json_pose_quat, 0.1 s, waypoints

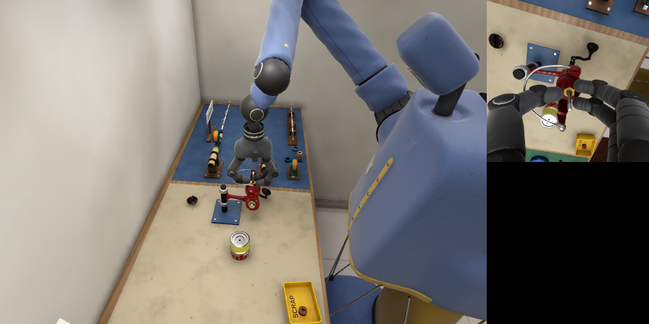R 496 30 148, 0 0 -100, -93 -36 0, 15, tips 0 -19 159, 15 18 160, -15 18 160. Camera 327 718 781, 22 -76 -61, -96 -28 0
{"arm": {"position": [0.496, 0.030, 0.148], "rotation": [0.000, 0.823, -0.567, 0.000], "gripper": 0.015, "thumb": [0.000, -0.019, 0.159], "index": [0.015, 0.018, 0.160], "middle": [-0.015, 0.018, 0.160]}}

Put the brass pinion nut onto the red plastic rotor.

{"arm": {"thumb": [0.000, -0.020, 0.158]}}
